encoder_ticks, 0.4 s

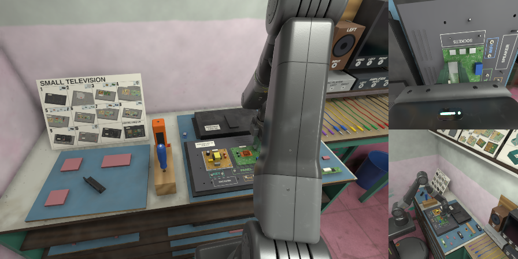R joints 17 47 93 0 40 75, 496 -199 53, 0 0 -100, -100 2 0, 21. Torso joints 474. Base. Camera -10 163 637, 74 -14 -66, -18 -98 0
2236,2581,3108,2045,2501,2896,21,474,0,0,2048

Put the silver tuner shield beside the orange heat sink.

2236,2574,3105,2046,2511,2895,0,474,0,0,2048
